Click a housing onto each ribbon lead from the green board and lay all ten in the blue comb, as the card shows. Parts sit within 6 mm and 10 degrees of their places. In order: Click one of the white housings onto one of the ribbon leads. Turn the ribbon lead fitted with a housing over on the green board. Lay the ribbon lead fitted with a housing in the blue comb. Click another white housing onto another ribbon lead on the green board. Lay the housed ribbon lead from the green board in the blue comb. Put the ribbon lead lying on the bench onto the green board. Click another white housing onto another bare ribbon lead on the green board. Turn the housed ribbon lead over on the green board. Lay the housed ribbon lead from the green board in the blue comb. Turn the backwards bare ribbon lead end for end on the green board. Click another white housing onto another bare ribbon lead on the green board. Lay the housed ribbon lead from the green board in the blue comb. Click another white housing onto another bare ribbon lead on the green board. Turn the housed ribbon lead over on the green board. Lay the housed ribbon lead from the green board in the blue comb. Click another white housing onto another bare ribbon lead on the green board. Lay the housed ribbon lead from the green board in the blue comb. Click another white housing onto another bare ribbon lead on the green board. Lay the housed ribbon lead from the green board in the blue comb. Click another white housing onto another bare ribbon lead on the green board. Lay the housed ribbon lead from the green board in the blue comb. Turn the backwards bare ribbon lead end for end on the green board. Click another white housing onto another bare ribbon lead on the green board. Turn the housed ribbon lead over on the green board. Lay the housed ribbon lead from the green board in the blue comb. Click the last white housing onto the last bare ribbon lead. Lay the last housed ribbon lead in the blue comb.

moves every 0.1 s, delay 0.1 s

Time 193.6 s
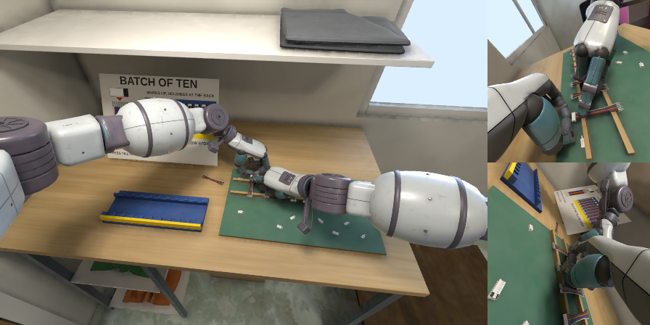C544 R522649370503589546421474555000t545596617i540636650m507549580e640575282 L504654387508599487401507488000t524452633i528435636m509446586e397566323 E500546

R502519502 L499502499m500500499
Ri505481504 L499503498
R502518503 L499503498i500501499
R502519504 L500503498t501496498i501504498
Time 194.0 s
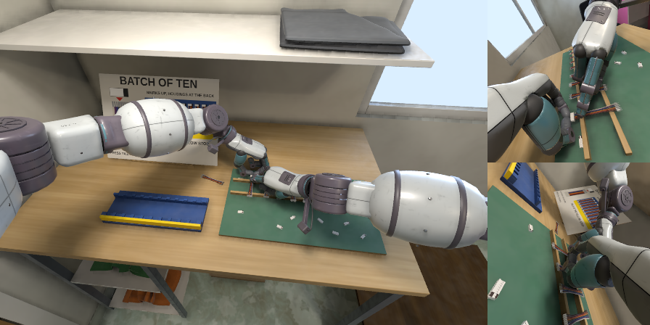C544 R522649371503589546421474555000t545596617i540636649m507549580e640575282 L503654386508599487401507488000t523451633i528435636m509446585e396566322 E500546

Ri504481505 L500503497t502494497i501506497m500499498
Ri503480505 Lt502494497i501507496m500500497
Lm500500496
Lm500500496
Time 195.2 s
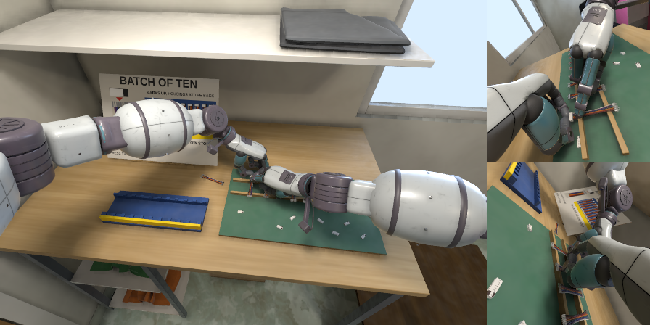C544 R522649371502589546420474554000t545596617i541635650m507549580e640575282 L503654386508599487401507488000t522450632i528435635m509445579e395566322 E500546

hold
R503519504i501482505 L500504497
hold
Ri501483505 L499504496
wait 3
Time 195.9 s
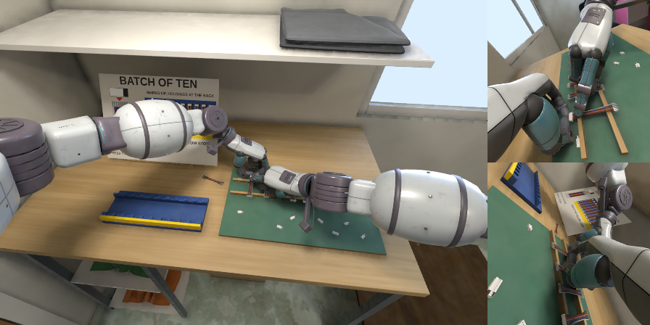C544 R522649371502589546420474554000t545596617i541635650m507549580e640575282 L503654385508599487401507488000t522450632i528435635m509445579e395566322 E500546

R502519501i501483505 L500502501t503496498i501505497
R502518498i501483505 L500501506t502502499i500498498m500501505
L501499508t502510501i499489500m500501511
R502518500 L501498509499501500500t501512501i498486500m499499510e507496505
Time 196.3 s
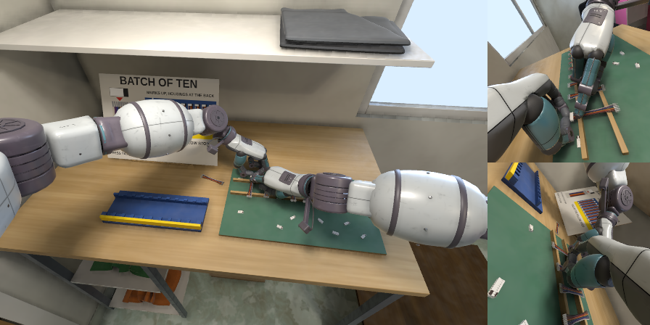C544 R522649370503589546420474555000t545596617i539637650m507549580e640575282 L503654386508599487401507488000t523451632i528434634m509445582e396566322 E500546

L502500506491508501500t500510501m499499508e526498511
L502504503481516502500m500500504e550507516
Ri504482505 L503504501478519501500e562513516
Ri505482505 L502504497485512501500
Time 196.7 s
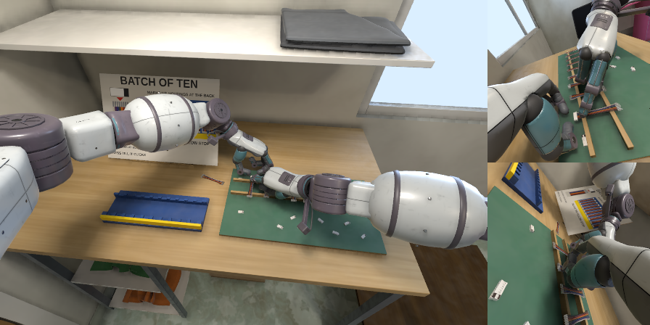C544 R522649370504589546421475555000t545596617i538637649m507549580e640575282 L504652387504595470400505502009t524462633i526421635m508445592e412568327 E500546

L500502494494505501500
L497501493
Ri504480506 L497501494
hold
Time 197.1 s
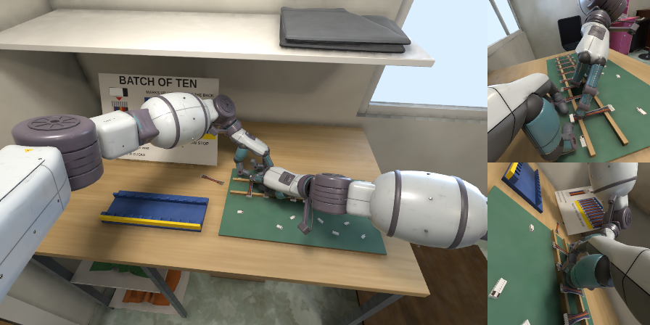C544 R522649370504589546421475555000t545596617i539637649m507549580e640575282 L503652383501593462400505509009t524463633i526421635m509445592e413569328 E500546

hold
Ri505481505
L500503502
Ri505480505
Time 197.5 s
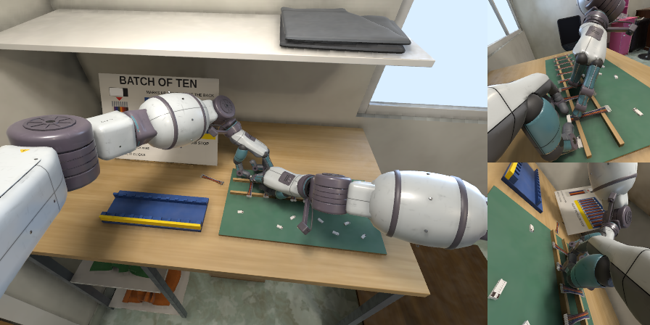C544 R522649370504589546421475555000t545596617i539637649m507549580e640575282 L503652383501593462400505509009t524463633i526421635m509445592e413568327 E500546

hold
L500503502
hold
hold
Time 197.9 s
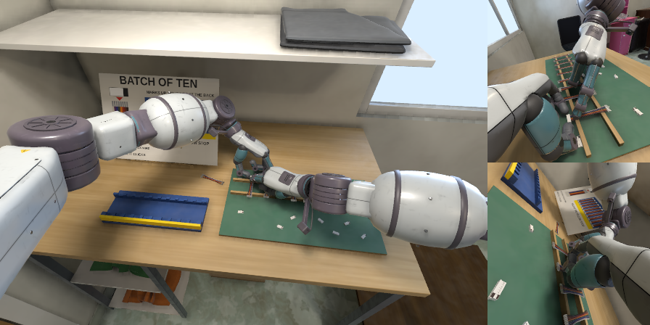C544 R522649370504589546421475555000t545596617i540637649m507549580e640575282 L503653383501592462400505509009t524463633i526421635m509445592e413569327 E500546

Ri505480506
L500502502499500500500t500497500i500502500
L501501501498501500500t500494500i500504500
Ri505479505 L501501501497502501500i500504500
L501501501t501501500i501504500
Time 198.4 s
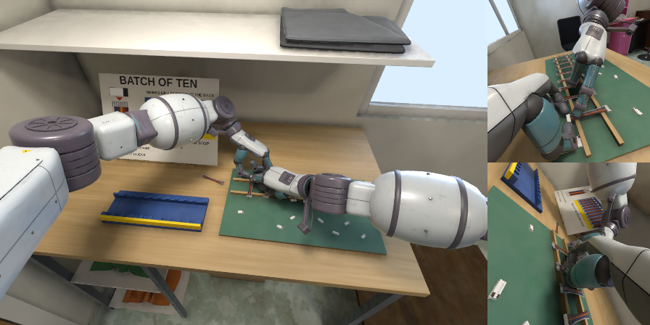C544 R522648370504589546421475555000t545596617i540637650m507549580e640575282 L503652383501592461401505509006t523460634i526423635m509445592e415569328 E500546

Li500500501
Lt501499499i500501500
Lt500496498i500503498m500500496
Lt501494498i501505498
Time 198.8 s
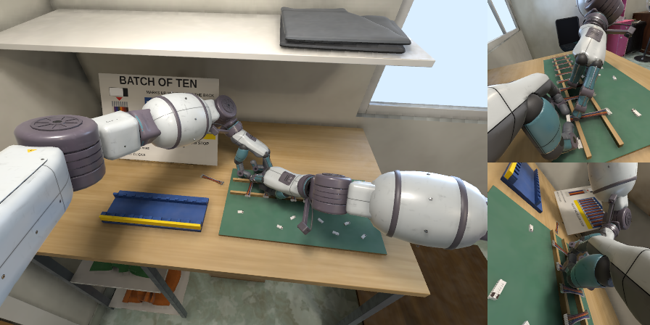C544 R522648370503589546421474556000t545596617i540637649m507549580e640575282 L503652382500591460401504510005t524461633i527425635m509445592e415569328 E500546

Ri505479506 Li501504498m500500496
L500502503t501495498i501505498m500500496
L500502504m500500496
Lm500500496
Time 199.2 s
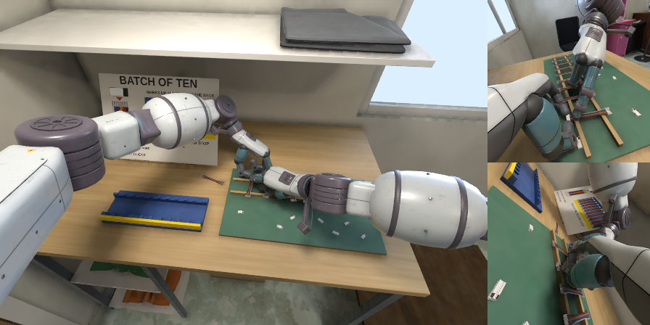C544 R522648370504589546421474556000t545596617i540637649m507549580e640575282 L503652382500591460401504510003t525459632i527426635m509445586e416569328 E500546

Lm500500496
Lt500495499m500500496
hold
Ri505478505 Lt500497500i500503499m500499497
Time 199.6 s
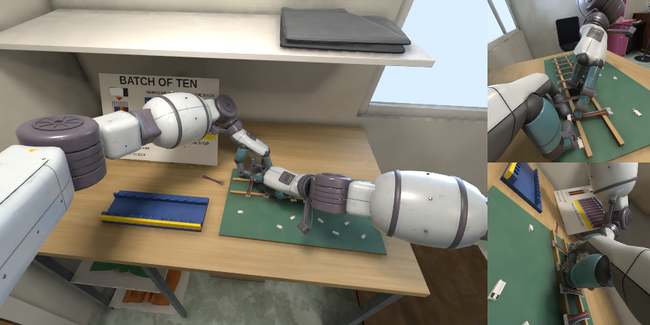C544 R522648370504589546421474556000t545596617i540636650m507549580e640575282 L503652383500591460401504510002t525458632i527426635m509445581e416569328 E500546

Lt500498500i500502500m500500499
Lt501500500i500501500m500500501
Lt500501500i500499500
hold
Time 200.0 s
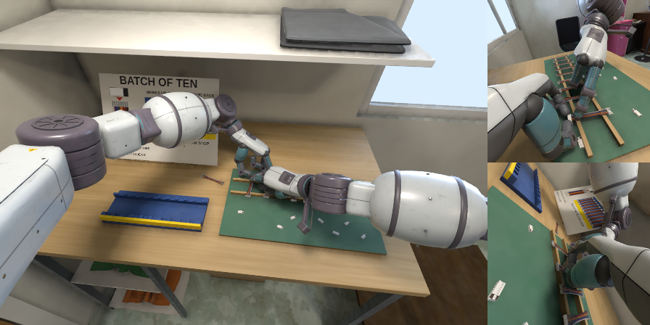C544 R522648370504589546421474556000t545596617i540636649m507549580e640575282 L503652383500591460401504510003t525458632i527426635m509445581e416569328 E500546

Lt500502500i500499500
Li500499500
Lt500503500i500497500
Ri504479506 Li500497499
